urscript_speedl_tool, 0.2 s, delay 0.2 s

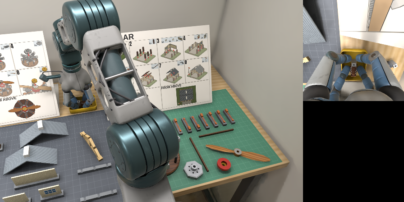R -239 665 689, 0 100 0, 47 0 88, 29, tips 0 -21 156, 22 0 157, 0 27 157, -26 0 157. Base. Camera 688, 3 68 73, 100 -5 0

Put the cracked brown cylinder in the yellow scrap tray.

speedl(in_tool([-0.002, 0.001, -0.041, 0.00, 0.00, 0.00]), a=5)
rq_move(195)
set_thumb([0.000, -0.005, -0.001])
set_index([0.008, 0.000, 0.000])
set_middle([0.000, 0.006, -0.001])
set_ring([-0.006, 0.000, -0.001])
set_base([0.000, 0.000, 0.00])
